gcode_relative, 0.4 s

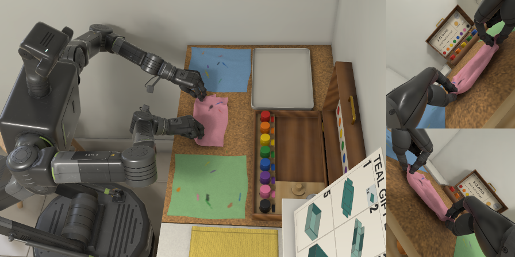R 502 103 28, 47 0 -88, 82 38 44, 0, tips 16 41 123, 24 56 125, 6 55 125, -10 43 56, -22 41 51. L 500 295 29, 46 1 -89, -85 29 -44, 0, tips 15 -36 126, 25 -49 125, 8 -51 127, -10 -43 56, -22 -42 51. Base. Camera 714 -1015 1433, -12 63 -77, 99 10 -8

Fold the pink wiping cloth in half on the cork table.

T1 G91 G1 X-3.2 Y-0.1 Z-3.6 A0.0 B0.0 C0.0 S0.3
T2 G91 G1 X-3.8 Y0.7 Z-4.9
